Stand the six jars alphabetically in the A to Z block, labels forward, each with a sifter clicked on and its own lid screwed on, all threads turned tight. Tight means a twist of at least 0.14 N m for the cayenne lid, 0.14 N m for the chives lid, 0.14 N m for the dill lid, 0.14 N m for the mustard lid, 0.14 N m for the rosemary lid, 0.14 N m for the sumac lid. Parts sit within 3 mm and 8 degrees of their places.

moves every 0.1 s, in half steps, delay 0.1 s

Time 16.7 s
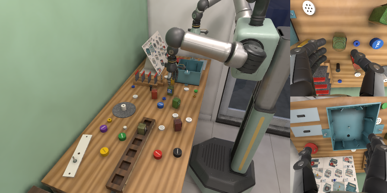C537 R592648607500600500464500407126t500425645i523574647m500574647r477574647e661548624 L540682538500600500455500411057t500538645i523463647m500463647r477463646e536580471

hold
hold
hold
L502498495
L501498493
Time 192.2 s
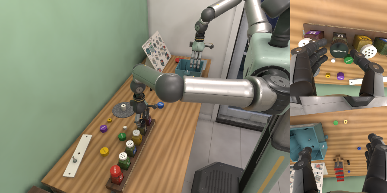C537 R583648539500600500463500407126t500425645i523574647m500574647r477574647e652548556 L487684438500600500471500404054t500536645i523466647m500465647r477466647e519588376

hold
hold
hold
hold
L502500495
hold
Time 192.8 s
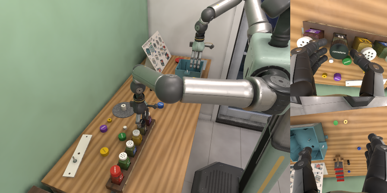C537 R583648539500600500463500407126t500425645i523574647m500574647r477574647e652548556 L487684438500600500475500403054t500536645i523466647m500465647r477466647e519589376

hold
L502498499
hold
Lt500498500i500502500m500502500r500502500
Lt500495500i500505500m500505500r500506500
L501500497t500492500i500509500m500509500r500509500
Lt500489500i500511500m500511500r500511500
Lt500488500i500511500m500512500r500511500
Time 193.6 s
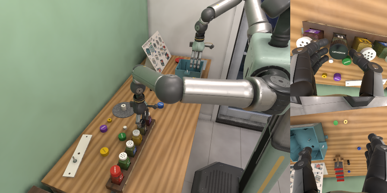C537 R583648539500600500463500407126t500425645i523574647m500574647r477574647e652548556 L487685438500600500475500403044t500532645i523471647m500470647r477472647e519589376

Lt500501500i500506500m500500499r500506500
L504500498t500498500i500501500m500503499r500501500
Lt500493498i500501499m500506498r500501499
L502500499500504500500t500486496i500504498m500509498r500504498
L501500497500520500500t500482495i500506498m500511498r500506498
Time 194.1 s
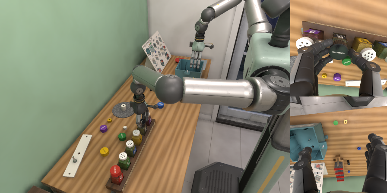C537 R583648539500600500463500407126t500425645i523574647m500574647r477574647e651548556 L487685438500600500474500403041t500530645i523479646m500471647r477479647e519589376

L501502497500540500500t500484495e502486513
L502502499500570500500i500505498m500513497r500505498
L502502499500596500500
L501504497502608499500m500514497
L499502498502612499500i500505499r500504499
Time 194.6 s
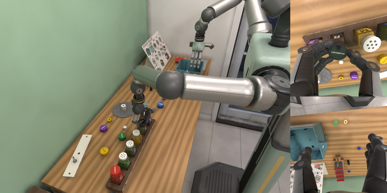C537 R583648539500600500463500407126t500425645i523574647m500574647r477574647e651548556 L486685438500600500430500428039t500527645i523481645m500470647r477481645e520585378

L502502499500612500500e505476520
L502502499500614500500
L502502499500616500500e502492513
L500502500500614500500e498508505
L500502500502614499500e497512504
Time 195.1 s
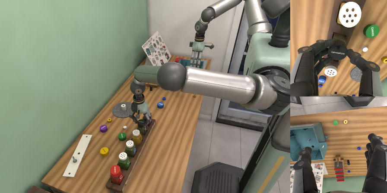C537 R583648539500600500463500407126t500425645i523574647m500574647r477574647e651548556 L486685438500600500407500537039t500527645i523480646m500470647r477481645e521580381

L502502499502614499500
L502502499502612499500e500502504
L502502499500614500500e500502504
L502502499502614499500e499504503
L502502499502614499500e498508501
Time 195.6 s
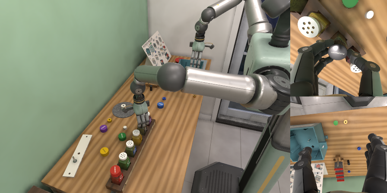C537 R583648539500600500463500407126t500425645i523574647m500574647r477574647e651548556 L487685438500600500477501597039t500527645i523480646m500470647r477481646e521580381

L502502499502612499500e499506503
L502502499502608499500
L502502499502582499500
L500500500503556501500i500507498r500499501
L498498501501532502500
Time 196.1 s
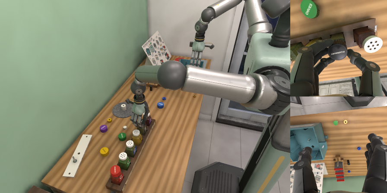C537 R583648539500600500463500407126t500425645i523574647m500574647r477574647e651548556 L487686438501600499570500571039t500527644i523478646m500470647r477486644e521578382

hold
hold
L499500503t500489497i500507498m500511498r500499500
Lt500496499i500503499m500504499
Lt500501500i500499500m500499500r500500499
Lr500499500
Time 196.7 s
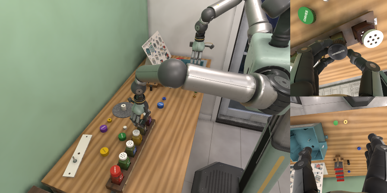C537 R583648539500600500463500407126t500425645i523574647m500574647r477574647e651548556 L487686438500600499576501565041t500528645i523477646m500469647r477484645e522578382

Lt500501500i500499500
L502496499t500501500i500499500m500499500r500498501
L503482496502498499500t500503500i500497500m500498500r500495501
L504466491502492499500t500508500i500491500m500494500r500488501
L514448470500474500500t500512500i500487500m500491500r500478501
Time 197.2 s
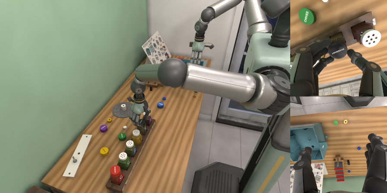C537 R583648540500600500463500407126t500425645i523574647m500574647r477574647e652548556 L487683438500600500575500567047t500531645i523473647m500466647r477480646e522576380

L525440452498458501500t500509500m500493500r500483501
L527458451500456500500t500504500i500494500m500497499
L520482461500466500500t500501500m500501499
L512496478500480500500m500502500r500499500
Lm500502500
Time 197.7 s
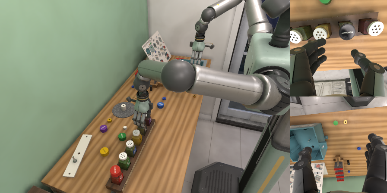C537 R583648539500600500463500407126t500425645i523574647m500574647r477574647e652548556 L492674428500600500550500587060t500539645i523463647m500461646r477463647e524572367

L502500499m500502500
hold
hold
B506500500
L501498497 B516500500
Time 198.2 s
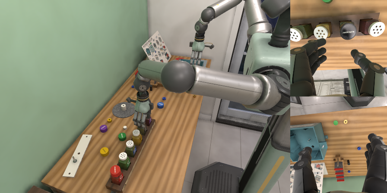C537 R583648539500600500463500407126t500425645i523574647m500574647r477574647e652548556 L492674428500600500549500587058t500539645i523463647m500463646r477463647e524572367

B527500500
B537501500
B544501500
B548501500
B549500500
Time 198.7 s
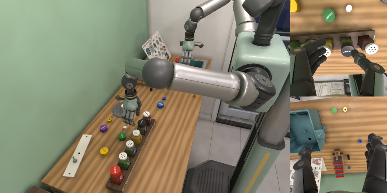C537 R563648547500600500463500407126t500425645i523574647m500574647r477574647e631548563 L472674436500600500549500587058t500539645i523463647m500463646r477463647e504572375

B546500500
B542500500
B535501500
B525501500
B514500501
